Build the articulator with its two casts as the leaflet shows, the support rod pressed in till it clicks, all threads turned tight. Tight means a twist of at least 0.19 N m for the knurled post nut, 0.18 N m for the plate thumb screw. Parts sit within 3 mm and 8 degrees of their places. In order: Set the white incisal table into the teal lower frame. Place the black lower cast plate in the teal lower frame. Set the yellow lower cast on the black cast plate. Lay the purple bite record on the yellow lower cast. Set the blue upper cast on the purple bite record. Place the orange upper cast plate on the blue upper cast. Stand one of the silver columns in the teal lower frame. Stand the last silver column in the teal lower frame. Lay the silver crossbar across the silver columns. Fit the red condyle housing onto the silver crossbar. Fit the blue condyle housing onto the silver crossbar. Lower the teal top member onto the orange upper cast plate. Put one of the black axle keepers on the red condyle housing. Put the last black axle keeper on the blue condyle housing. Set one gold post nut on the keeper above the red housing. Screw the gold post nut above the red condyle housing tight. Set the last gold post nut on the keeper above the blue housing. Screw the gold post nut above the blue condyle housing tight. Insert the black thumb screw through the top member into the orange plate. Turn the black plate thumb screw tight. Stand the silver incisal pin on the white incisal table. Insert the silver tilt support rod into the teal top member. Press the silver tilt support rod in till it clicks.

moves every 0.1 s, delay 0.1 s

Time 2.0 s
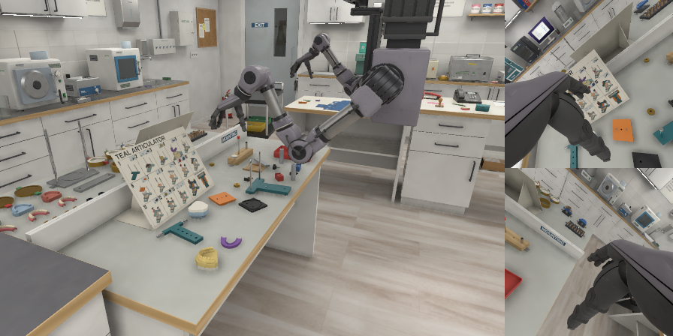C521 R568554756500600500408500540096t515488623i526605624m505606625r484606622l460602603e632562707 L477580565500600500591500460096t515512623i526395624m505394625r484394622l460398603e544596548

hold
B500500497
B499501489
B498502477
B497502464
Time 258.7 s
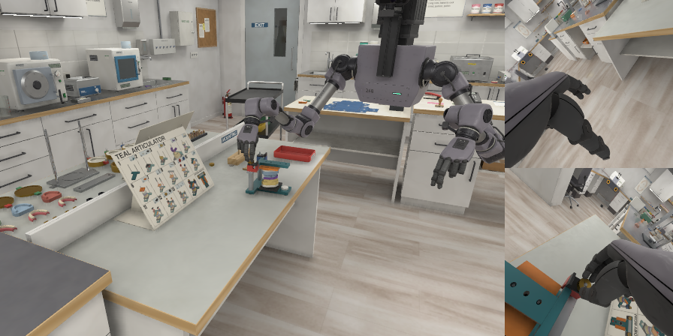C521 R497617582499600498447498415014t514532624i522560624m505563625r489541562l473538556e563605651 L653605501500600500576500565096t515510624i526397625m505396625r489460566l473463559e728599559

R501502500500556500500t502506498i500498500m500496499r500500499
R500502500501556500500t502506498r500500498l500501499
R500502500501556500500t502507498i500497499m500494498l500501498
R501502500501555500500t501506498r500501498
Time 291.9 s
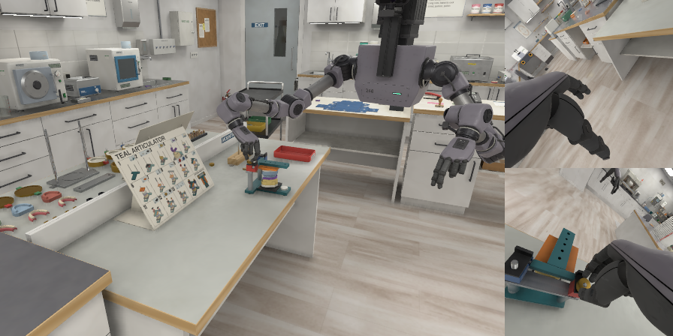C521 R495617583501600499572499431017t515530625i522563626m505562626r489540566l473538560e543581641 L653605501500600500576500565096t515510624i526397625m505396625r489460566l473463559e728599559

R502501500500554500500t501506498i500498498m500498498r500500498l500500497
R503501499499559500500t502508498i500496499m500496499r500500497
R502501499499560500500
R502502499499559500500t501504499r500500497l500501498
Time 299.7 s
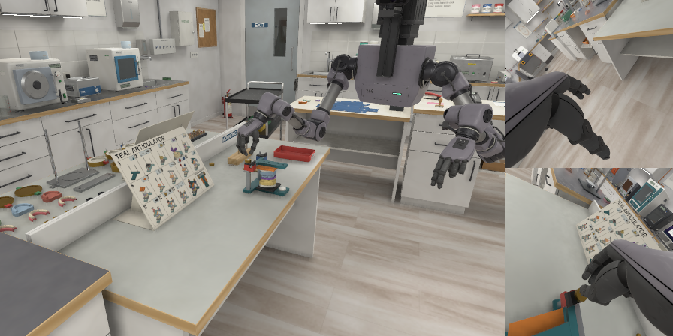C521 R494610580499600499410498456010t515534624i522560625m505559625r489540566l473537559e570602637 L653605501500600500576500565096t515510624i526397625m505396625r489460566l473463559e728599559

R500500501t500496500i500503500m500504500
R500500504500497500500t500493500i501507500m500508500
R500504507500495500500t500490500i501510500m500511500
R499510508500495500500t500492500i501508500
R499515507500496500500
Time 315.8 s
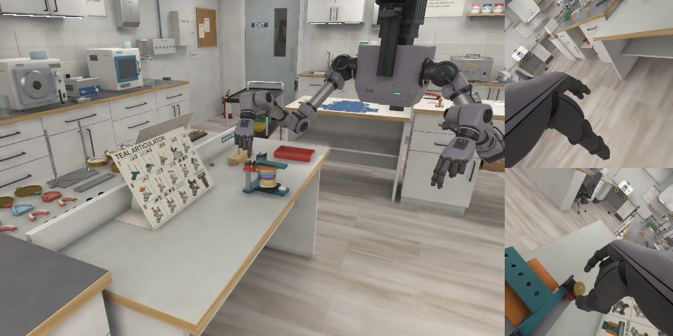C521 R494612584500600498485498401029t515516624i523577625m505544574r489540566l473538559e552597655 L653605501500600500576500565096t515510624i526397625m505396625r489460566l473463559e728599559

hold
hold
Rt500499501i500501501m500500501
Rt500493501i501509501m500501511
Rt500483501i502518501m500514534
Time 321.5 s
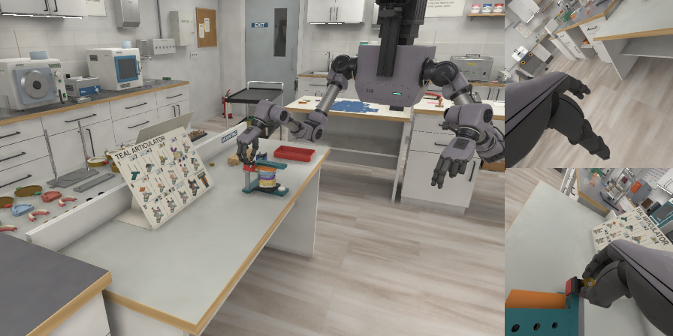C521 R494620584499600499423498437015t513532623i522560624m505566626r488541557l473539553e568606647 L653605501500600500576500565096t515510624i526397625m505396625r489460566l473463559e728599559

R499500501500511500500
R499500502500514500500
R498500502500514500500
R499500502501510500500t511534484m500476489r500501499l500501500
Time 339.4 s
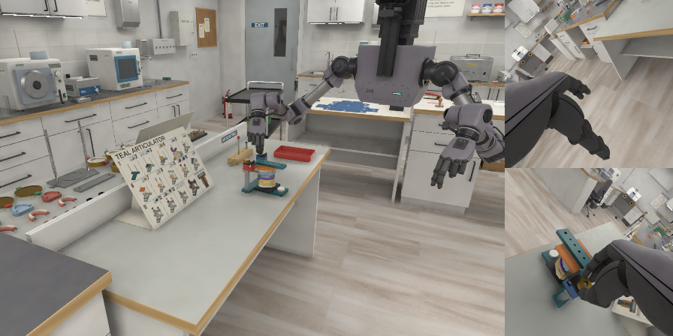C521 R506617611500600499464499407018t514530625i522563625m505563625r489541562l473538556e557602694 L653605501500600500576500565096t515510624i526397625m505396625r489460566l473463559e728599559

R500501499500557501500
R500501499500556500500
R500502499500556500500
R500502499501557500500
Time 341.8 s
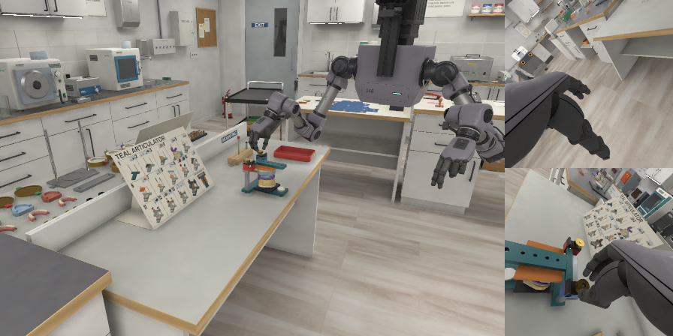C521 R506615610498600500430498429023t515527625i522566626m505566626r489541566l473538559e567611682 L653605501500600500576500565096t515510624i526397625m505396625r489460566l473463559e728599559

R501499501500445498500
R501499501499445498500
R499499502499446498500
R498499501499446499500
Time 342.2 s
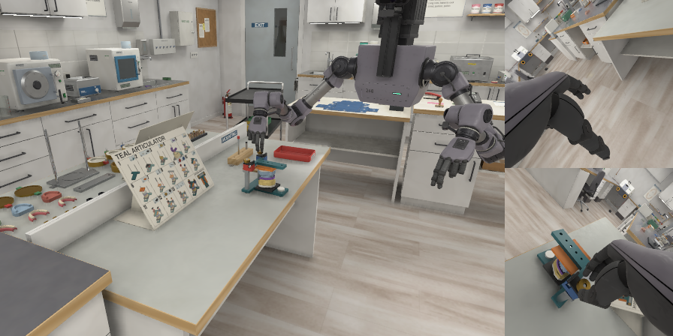C521 R507615611500600500512500401024t515527625i522566626m505566626r489541566l473538559e550596696 L653605501500600500576500565096t515510624i526397625m505396625r489460566l473463559e728599559

R498500500499444499500
R499501500499449499500
R500502500500455499500
R500501500501472499500
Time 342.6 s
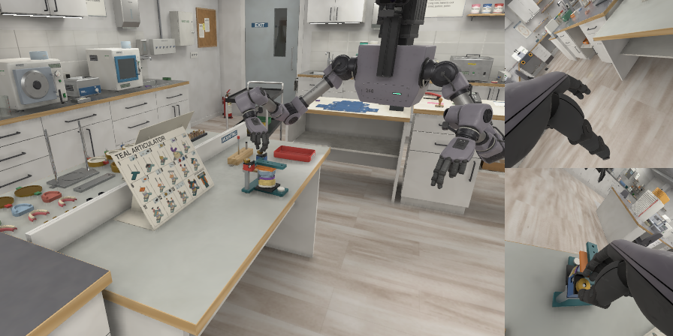C521 R506616611500600498568498427024t515527625i522566626m505566626r489541566l473538559e544593679 L653605501500600500576500565096t515510624i526397625m505396625r489460566l473463559e728599559

R500501500501489499500
hold
hold
R500502500t500503500i500497500m500498500
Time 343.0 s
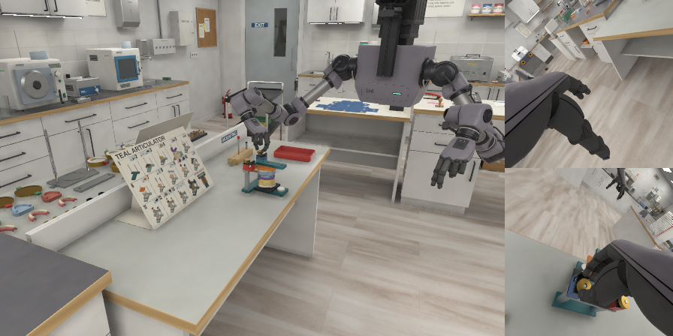C521 R507616611501600499575498434024t515527625i522566626m505566626r489541566l473538559e543593675 L653605501500600500576500565096t515510624i526397625m505396625r489460566l473463559e728599559

R500504500500504500500t500506500i499494500m500494500
R500504500500519500500t501505499i500497499m500497499
R500502500500535500500t501508498i500497499m500497499r500500498l500500498
R501502501500547500500m500498498r500500497
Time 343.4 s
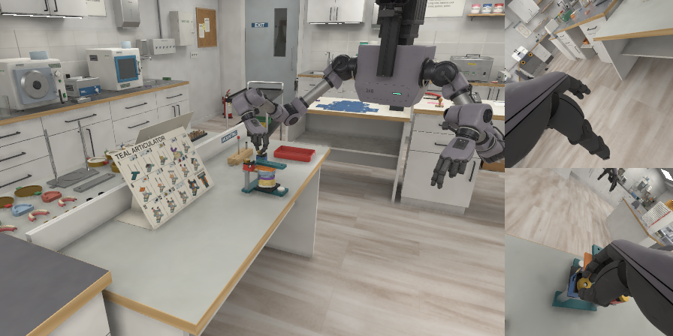C521 R506617611501600499556499417018t515530624i522563625m505564625r489541566l473538559e545594683 L653605501500600500576500565096t515510624i526397625m505396625r489460566l473463559e728599559

R501502500500553500500t501508498i500496499m500495498l500500497
R501502499499556500500i500495499m500494498r500500497
R501502499499556500500l500501498
R501501499499555500500
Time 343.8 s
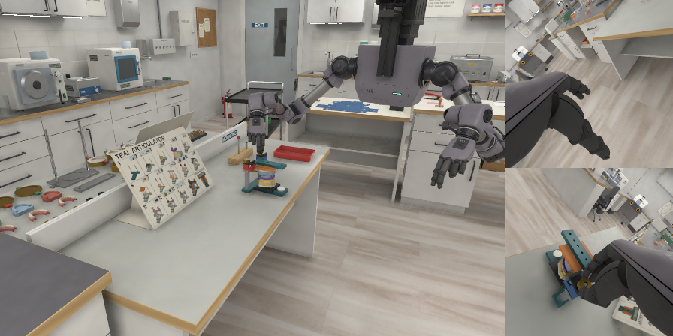C521 R506617611500600499482499402017t515531624i522563625m505563625r489541562l473538556e553599696 L653605501500600500576500565096t515510624i526397625m505396625r489460566l473463559e728599559

R500501499499556500500
R500502500500558501500
R500502500500556501500
R500502500501556500500
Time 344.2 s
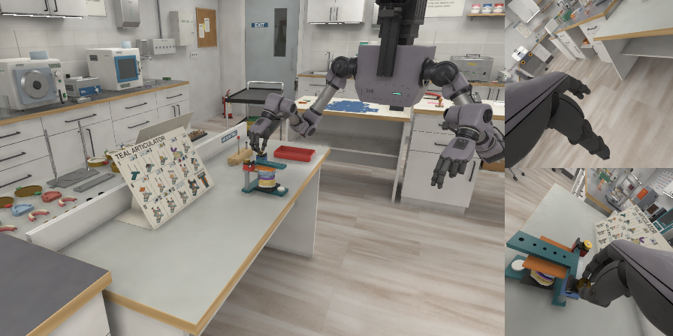C521 R506617610499600498417498445016t515531624i522562625m505562625r489541561l473539555e572614676 L653605501500600500576500565096t515510624i526397625m505396625r489460566l473463559e728599559

R500502500501556500500
R500502500501556500500t500508498i500498499m500497499r500501499
R500502500501555500500
R500502500501552500500
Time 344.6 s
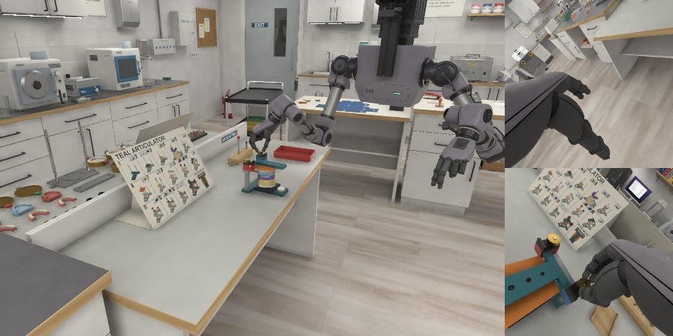C521 R506617610499600499402499522015t514531624i522560624m505562625r488541561l473539555e582613650 L653605501500600500576500565096t515510624i526397625m505396625r489460566l473463559e728599559

R500502500501544500500
R501502500501528500500
Rt502508498i500498500m500497499r500500499l500500499
Rt502508498m500496499r500500498l500500498
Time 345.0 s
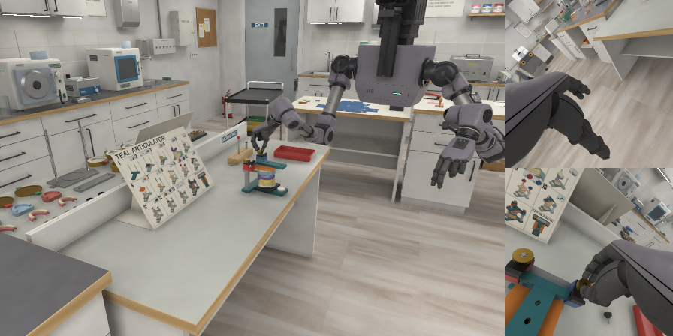C521 R506616610498600500419498559010t514535623i522560624m505562625r488542560l473539555e581609641 L653605501500600500576500565096t515510624i526397625m505396625r489460566l473463559e728599559

Rt502508498i500497499m500495498
Rl500501498
R500499501t501504499i500500499m500497499r500500501l500500501
R501496501501497499500t501497501i500504501m500501500r500499505l500499504
R501495500501483500500t500493501i501507501m500504500r500499506l500499505
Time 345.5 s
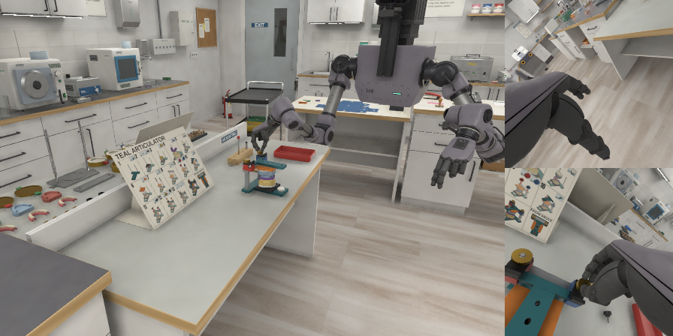C521 R506615610499600501417498556011t515535623i522561624m505562625r489541562l473538556e580609641 L653605501500600500576500565096t515510624i526397625m505396625r489460566l473463559e728599559

R500497500500466500500t500492501r500499505l500499505
R501500501500453500500r500499503
R501500501500447500500
R500500500499445500500r500500501
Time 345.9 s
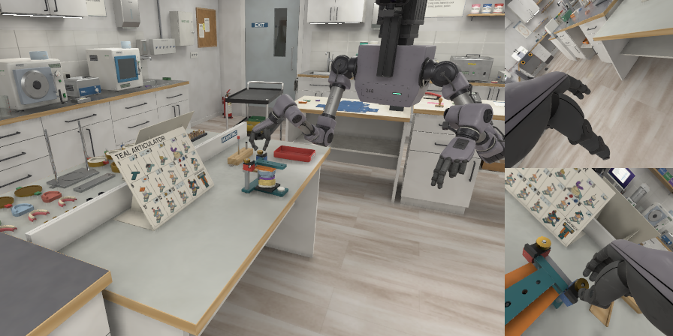C521 R506615610499600500400499491023t515528624i522566625m505566625r489540566l473538559e581614654 L653605501500600500576500565096t515510624i526397625m505396625r489460566l473463559e728599559

R500499500499444500500
R501499500499444500500
R501499500500443500500
R501500501500445499500
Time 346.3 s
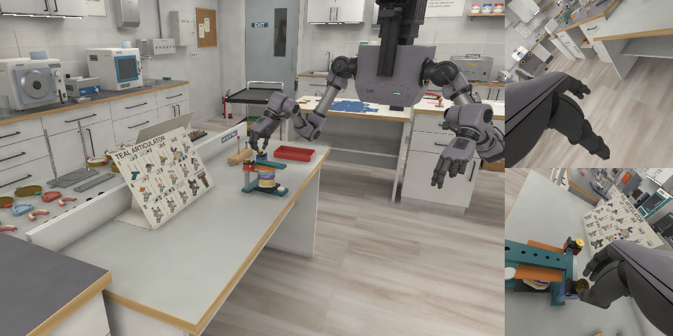C521 R506615610498600500430499428023t515528624i522566625m505566625r489540566l473538559e566611682 L653605501500600500576500565096t515510624i526397625m505396625r489460566l473463559e728599559

R501500501499445498500
R500500502499445498500
R499499501499444499500
R499499500499445499500
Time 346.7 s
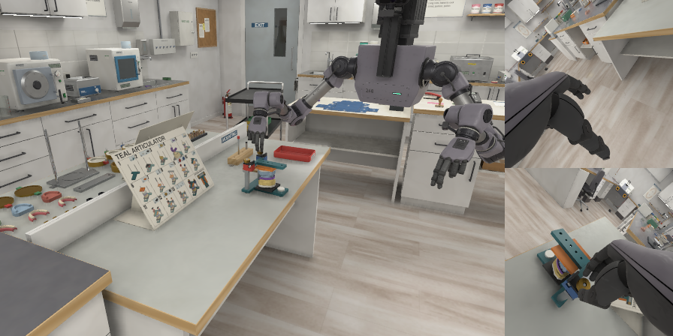C521 R507615611499600500503500400023t515528624i522566625m505566625r489540566l473538559e549596696 L653605501500600500576500565096t515510624i526397625m505396625r489460566l473463559e728599559

R499500500499446498500
R499501501499449498500
R500502500500455499500
R500501500500473499500
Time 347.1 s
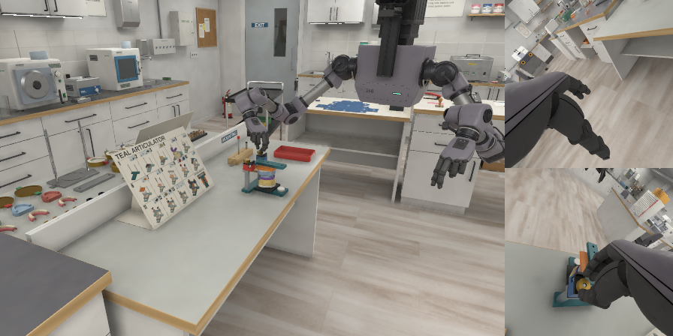C521 R507616611501600498568498427023t515528624i522566625m505566625r489540566l473538559e544593678 L653605501500600500576500565096t515510624i526397625m505396625r489460566l473463559e728599559

R500500500501489499500
R500500501501498500500
hold
hold
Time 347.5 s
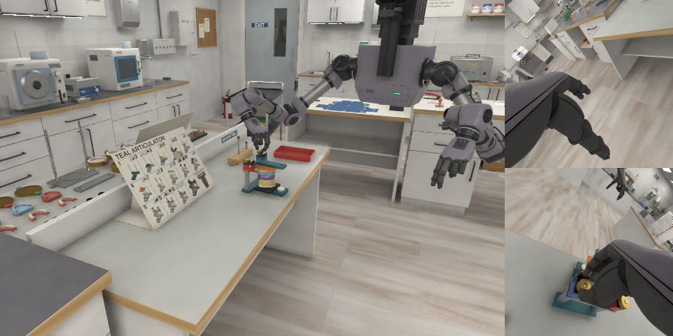C521 R507616611501600499575498434023t515528624i522566625m505566625r489540566l473538559e543593675 L653605501500600500576500565096t515510624i526397625m505396625r489460566l473463559e728599559

R499503500t500501500m500499500
R499505500500504500500t500505500i500496500m500495500
R500504500500519500500
R501502500500535500500t500499500m500496500
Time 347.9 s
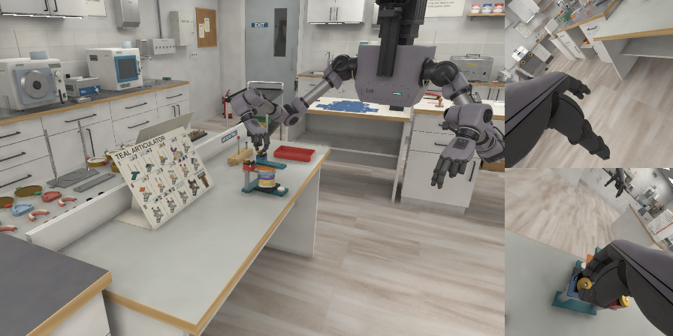C521 R506617611501600499568499426019t515529625i522564625m505563625r489540566l473538559e544593678 L653605501500600500576500565096t515510624i526397625m505396625r489460566l473463559e728599559

R502502500500547500500t500502499i500501500m500499499
R501502500500553500500t502508498i500498499m500497498r500500499l500500499
R501501500499555500500r500500497l500500498
R501501499499556500500l500500497
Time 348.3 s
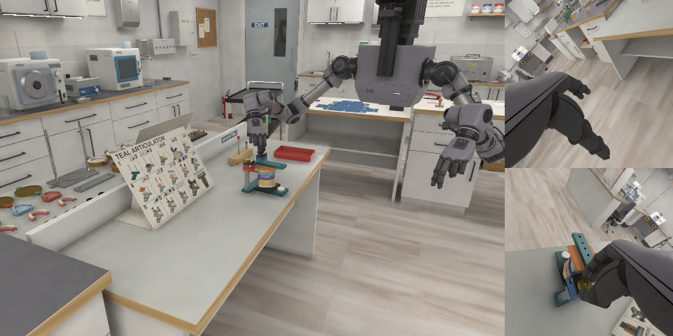C521 R506617611500600500502500400019t515530624i522564625m505563625r489540565l473538559e550596696 L653605501500600500576500565096t515510624i526397625m505396625r489460566l473463559e728599559

R501501499499556500500m500496499r500500497
R501501498499557500500t501506499r500501498l500500498
R500501499499557501500r500501498l500501498
R500501499500557501500
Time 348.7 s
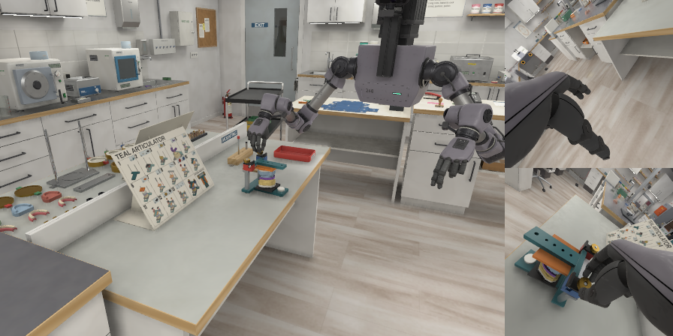C521 R506617611499600498423498436018t515529625i522563625m505562625r489541562l473538555e566610684 L653605501500600500576500565096t515510624i526397625m505396625r489460566l473463559e728599559

R500501499501557500500
R500501499501557500500
R500501499501557500500t502508498r500500499
R500501499501555500500
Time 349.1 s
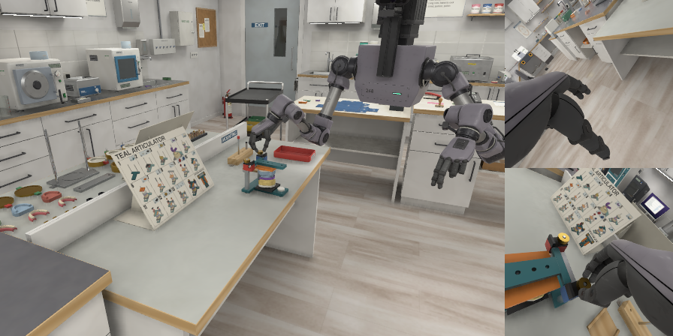C521 R506617610499600499400499501018t515529625i522563624m505562625r489541561l473539555e582615656 L653605501500600500576500565096t515510624i526397625m505396625r489460566l473463559e728599559

R500501499501553500500
R500501500501545500500
R500501500501528500500
R500501500501510500500
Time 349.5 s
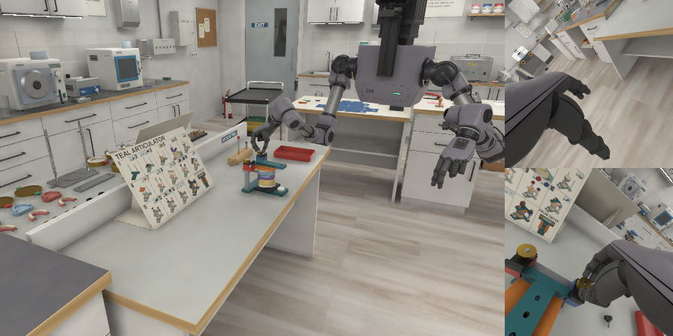C521 R506617610499600500419499559017t515530624i522563624m505562625r488541560l473539555e581610642 L653605501500600500576500565096t515510624i526397625m505396625r489460566l473463559e728599559

hold
hold
R500497500t501505499m500498499
R500494500501497500500t500502500m500499500
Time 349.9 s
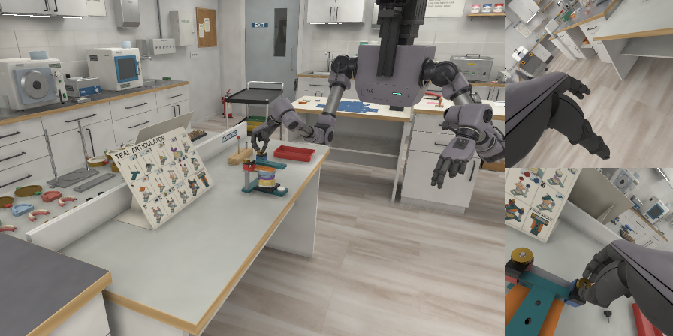C521 R506617610499600501419499559015t516532624i522562624m505562625r488541560l473539555e580609641 L653605501500600500576500565096t515510624i526397625m505396625r489460566l473463559e728599559

R500495500500482500500t500498500i500501500m500501500
R501498500500466500500t499494501i500503501m500505501r500500501l500500501
R501500501500453500500r500499503l500499503
R500500500500448500500r500499504l500499504
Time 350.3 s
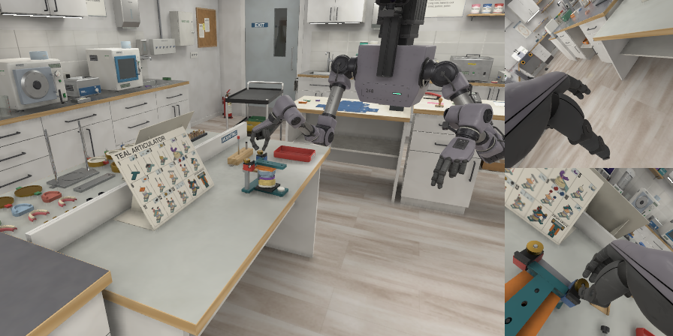C521 R506615610499600500402499521020t515529624i522564625m505565625r489541561l473538556e582613649 L653605501500600500576500565096t515510624i526397625m505396625r489460566l473463559e728599559

R500499501500444500500t500498500i500501500r500499504
R501499501499444500500t500499500i500501500r500500503
R501499500499445500500i500501500l500500501
R501500500499444500500
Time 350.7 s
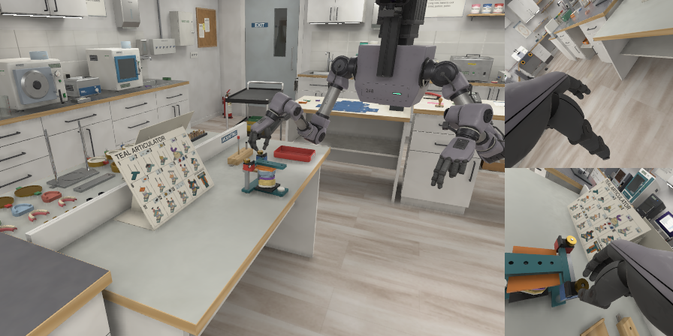C521 R506615610498600500416498445023t515528624i522566625m505566625r489540566l473538559e572613674 L653605501500600500576500565096t515510624i526397625m505396625r489460566l473463559e728599559

R501500501500443499500
R501500501500444499500
R500500501499445498500
R499500501499446498500
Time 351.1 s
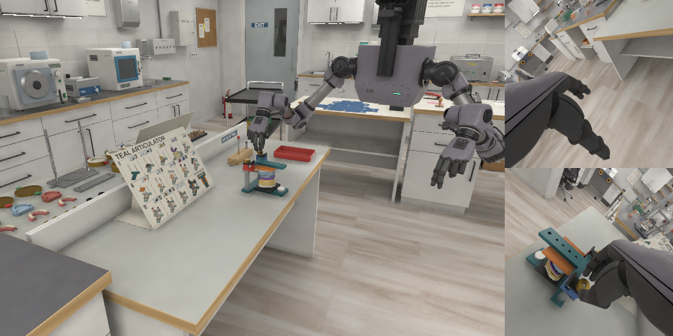C521 R507616611499600500482500402023t515528624i522566625m505566625r489540566l473538559e553599696 L653605501500600500576500565096t515510624i526397625m505396625r489460566l473463559e728599559

R498499501499444498500
R499499501499446499500
R499501501499449499500
R499503500500456499500
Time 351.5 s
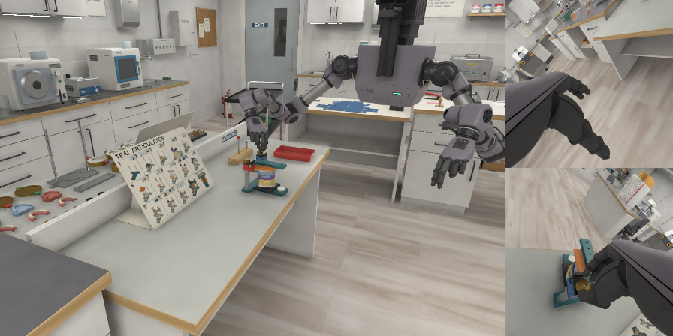C521 R506616611500600498556499417023t515528624i522566625m505566625r489540566l473538559e544593684 L653605501500600500576500565096t515510624i526397625m505396625r489460566l473463559e728599559

R500502499500472499500
R500500500501489499500
hold
hold
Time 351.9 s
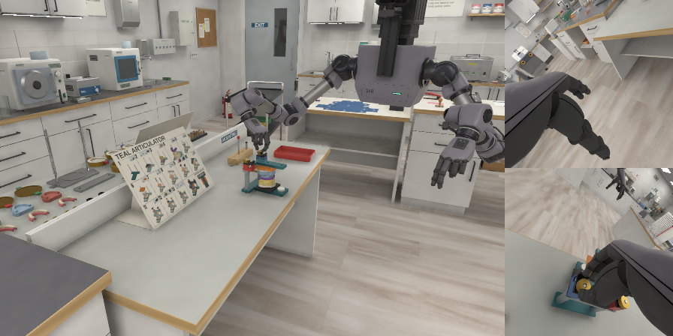C521 R507616611501600499575498434023t515528624i522566625m505566625r489540566l473538559e543592675 L653605501500600500576500565096t515510624i526397625m505396625r489460566l473463559e728599559

R500502500t500502500i500499500m500498500
R500505500500504500500t500505500i500495500m500495500
R500504500500519500500t500505500m500495500
R500502500500535500500t500501500i500500499m500499500
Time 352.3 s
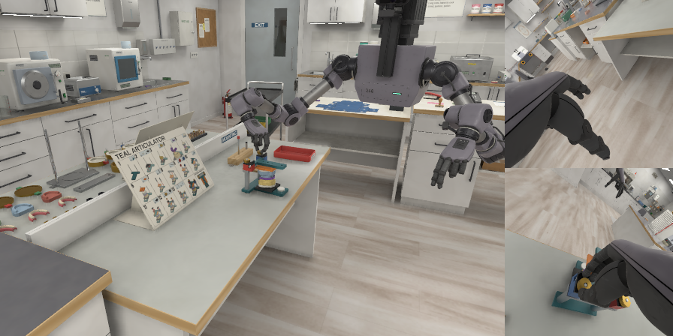C521 R506617611501600499562498422018t515530625i522563626m505564626r489540566l473538559e544593678 L653605501500600500576500565096t515510624i526397625m505396625r489460566l473463559e728599559

R501502500500547500500t501506498i500499499m500497498r500500499l500500499
R501502500500554500500t501507498r500500497l500500498
R501501500500556500500i500497500m500495498l500500497
R501501499499556500500r500500497
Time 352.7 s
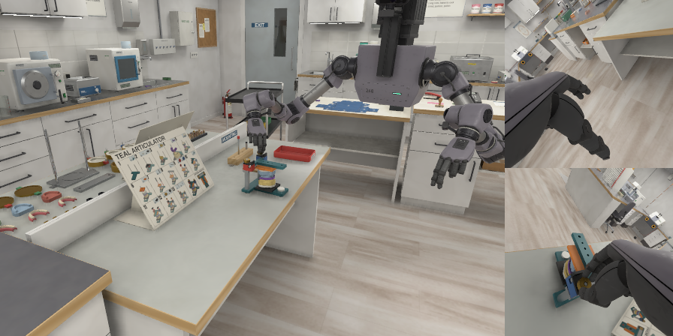C521 R506617611500600500501500400018t515531624i522564625m505564625r489540563l473538558e550596696 L653605501500600500576500565096t515510624i526397625m505396625r489460566l473463559e728599559

R501501499499555500500r500501498l500501498
R501501499499555501500i500497499r500501498
R500501499500556501500
R500501499500557500500
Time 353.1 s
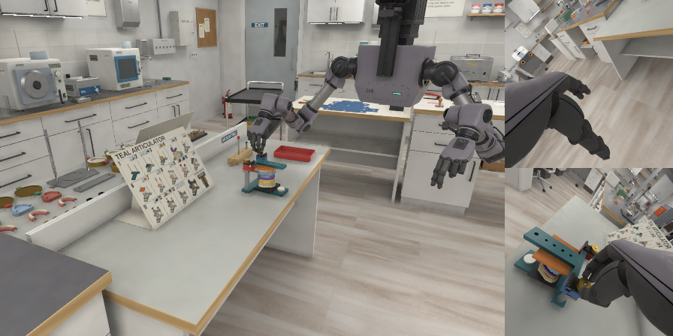C521 R506617610499600498430498428016t515531624i522562625m505562625r488541561l473539556e567610684 L653605501500600500576500565096t515510624i526397625m505396625r489460566l473463559e728599559

R500502500500558500500
R500502500501557500500
R501502499501557500500t502507498m500499500l500500499
R500502499501555500500
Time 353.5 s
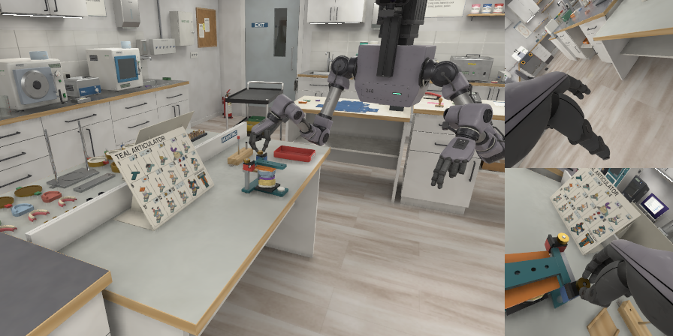C521 R506617611499600499401499512015t514531624i522561624m505561624r488541561l473539555e582615656 L653605501500600500576500565096t515510624i526397625m505396625r489460566l473463559e728599559

R500502499501552500500
R500502499501544500500
R500501499501527500500
R500502500501511500500
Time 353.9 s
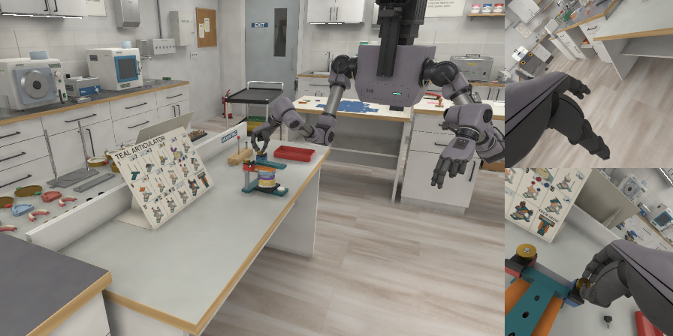C521 R506617610498600500418499558013t514533623i522561624m505561625r488541561l473539555e581610642 L653605501500600500576500565096t515510624i526397625m505396625r489460566l473463559e728599559

R500502500
Rt501503500r500500499
R500502500
R500498500t501500500i500501500m500500499r500500501l500500501
R500495500500496500500t500496501i500504501m500503500r500499504l500499503
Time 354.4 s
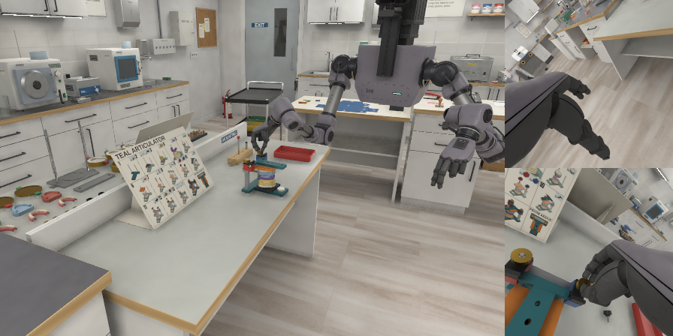C521 R506617610499600501420498560010t515536623i522561624m505561625r488541560l473539555e580609641 L653605501500600500576500565096t515510624i526397625m505396625r489460566l473463559e728599559

R500495500500482500500t500492501i500505501m500505500r500499505l500499504
R500498500500466500500m500505501r500499504l500499504
R501500501500453500500
R501500501500448500500i500501500r500500501
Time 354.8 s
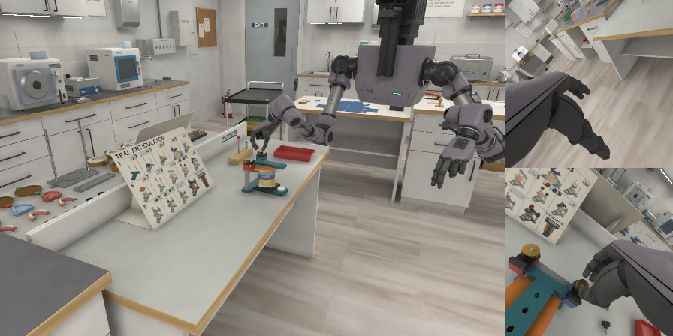C521 R506615610499600500405499530022t515529624i522565625m505566625r489540565l473537559e582613649 L653605501500600500576500565096t515510624i526397625m505396625r489460566l473463559e728599559

R501500500500444500500
R501500500500443500500
R500499500499444500500
R501499501499445500500
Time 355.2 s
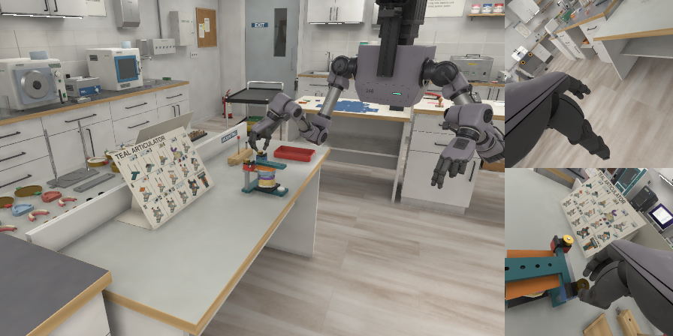C521 R506615610498600500412499453023t515528624i522566625m505566625r489540566l473537560e572613674 L653605501500600500576500565096t515510624i526397625m505396625r489460566l473463559e728599559

R501500501499444499500
R501500501499445498500
R500500501499445498500
R500499501499445499500
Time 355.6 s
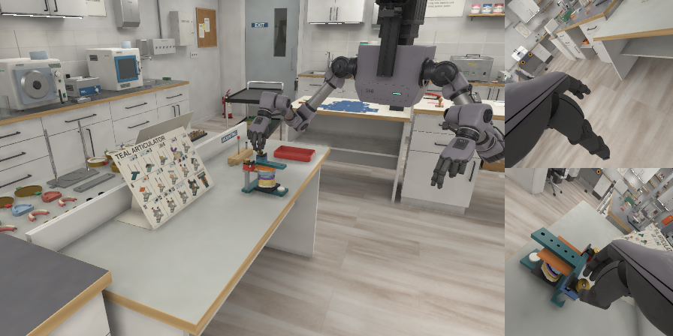C521 R507616611499600500482499402023t515528624i522566625m505566625r489540566l473537560e553598696 L653605501500600500576500565096t515510624i526397625m505396625r489460566l473463559e728599559

R499499501499444499500
R498499501499446499500
R499501500500449499500
R500503500500456499500
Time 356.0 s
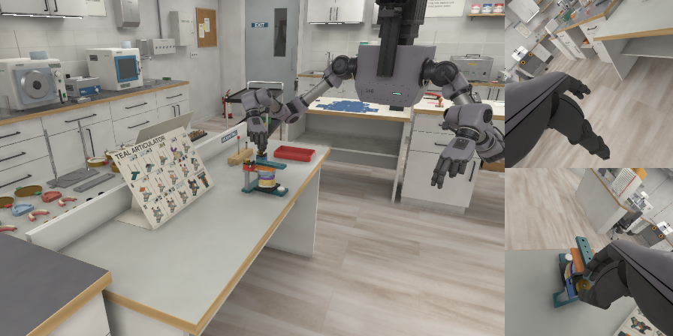C521 R506616611500600498549499413023t515528624i522566625m505566625r489540566l473537560e544593683 L653605501500600500576500565096t515510624i526397625m505396625r489460566l473463559e728599559

R500502500500473499500
hold
R500500500501498500500
hold
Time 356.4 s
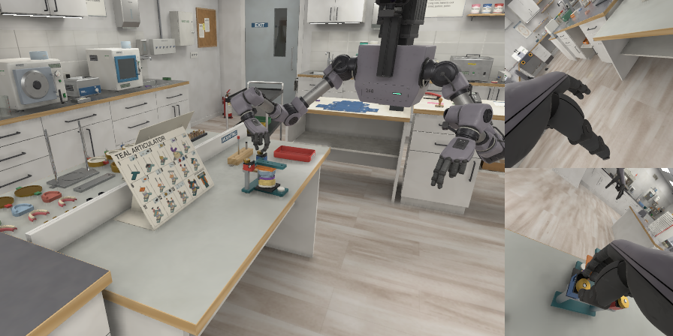C521 R506616611501600498575498434023t515528624i522566625m505566625r489540566l473537560e543593675 L653605501500600500576500565096t515510624i526397625m505396625r489460566l473463559e728599559

hold
R500502500t500501500i500499500m500499500
R500504500500504500500t500504500i500496500m500495500
R500504500500519500500
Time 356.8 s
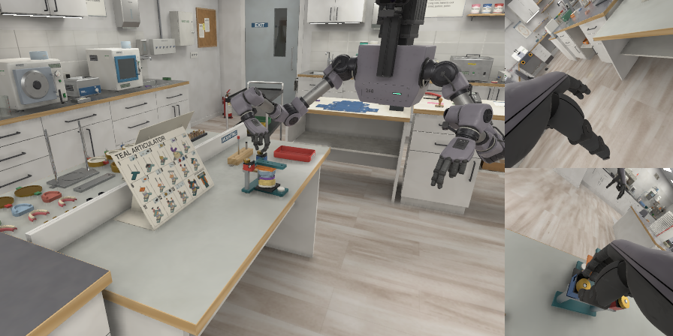C521 R507617611501600499575498433022t515528624i522566625m505566625r489540566l473537560e544593675 L653605501500600500576500565096t515510624i526397625m505396625r489460566l473463559e728599559

R500502500500535500500t500499500i500496500m500495500
R501502500500547499500t500503499i500500499m500500499l500500499
R501502500500552499500t501506498i500499499m500498498r500500498l500500498
R501501500500556500500r500500497l500500497
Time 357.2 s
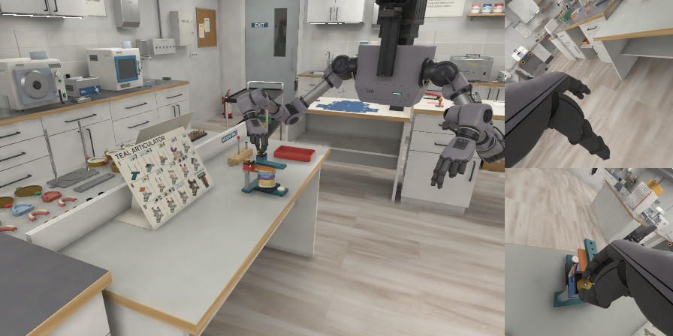C521 R506617611501600500522499403018t515530624i522563625m505564625r489540566l473537559e548595692 L653605501500600500576500565096t515510624i526397625m505396625r489460566l473463559e728599559

R501501499499557501500t501507499i500498500m500496499
R501501499499556501500t501505499i500497499r500500497l500501498
R500500499499556501500r500501498
R500501499500556500500i500497500r500501498l500501498
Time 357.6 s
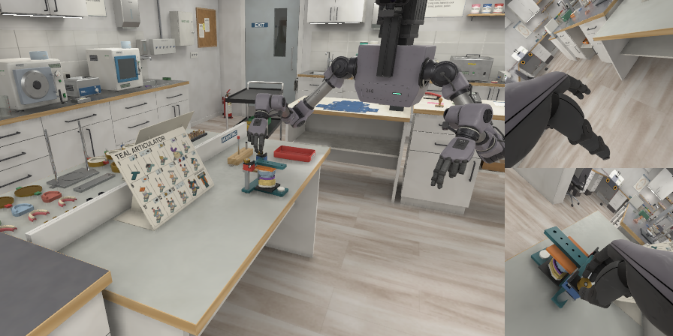C521 R506617610499600499454499411016t515531624i522562625m505563625r489540562l473538556e562607690 L653605501500600500576500565096t515510624i526397625m505396625r489460566l473463559e728599559

R500501499500556500500i500499500
R500501500500557500500
R500502500501556500500
R500502500502556500500t501506499i500499500
